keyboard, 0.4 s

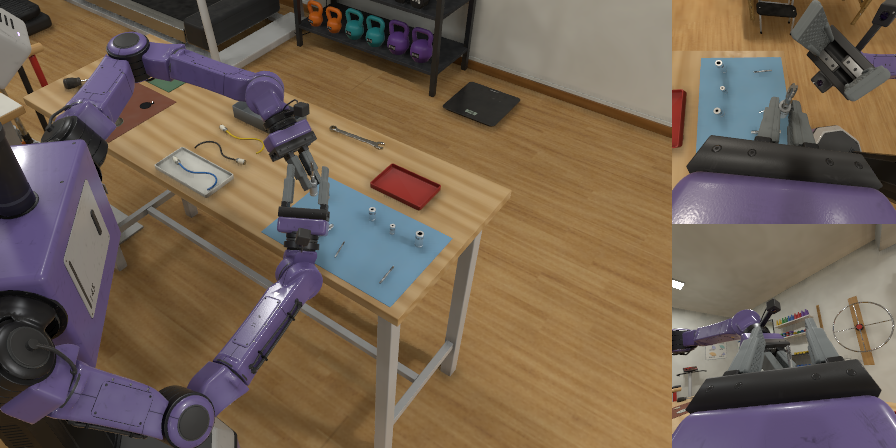R -79 781 943, 10 -66 74, 99 0 -14, 57. L -78 847 991, 44 66 -61, -80 -1 -59, 16. Camera 1030, -2 70 71, 100 3 0

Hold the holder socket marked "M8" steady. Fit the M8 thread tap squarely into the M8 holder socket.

R> a6 r22 s38 z23 L> d11 f16 w28 q14 x16
